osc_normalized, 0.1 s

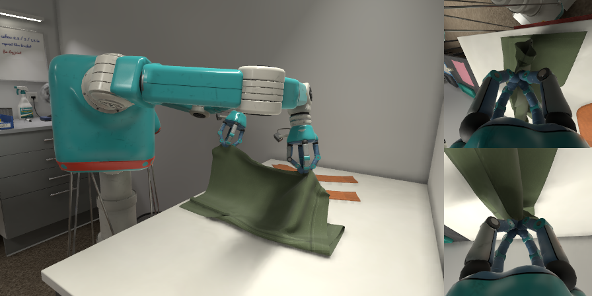R 534 -279 954, 1 -30 -95, 93 -35 12, 2, tips 0 -9 120, 6 0 118, 0 6 119, -8 0 119. L 375 -24 979, -44 -28 -86, 10 93 -35, 5, tips 0 10 120, 5 0 117, 0 -8 119, -8 0 119. Base. Camera 105 -941 1177, 26 94 -21, 96 -26 2

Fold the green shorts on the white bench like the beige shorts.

[-0.043, -0.042, 0.054, -0.052, 0.003, 0.001, 1.00, 0.000, 0.000, 0.000, 0.000, 0.000, 0.000, 0.000, 0.000, 0.000, 0.000, 0.000, 0.000, -0.058, -0.054, 0.079, -0.024, 0.033, 0.000, 1.00, 0.000, 0.000, 0.000, 0.000, 0.000, 0.000, 0.000, 0.000, 0.000, 0.000, 0.000, 0.000, 0.000, 0.000, 0.000]
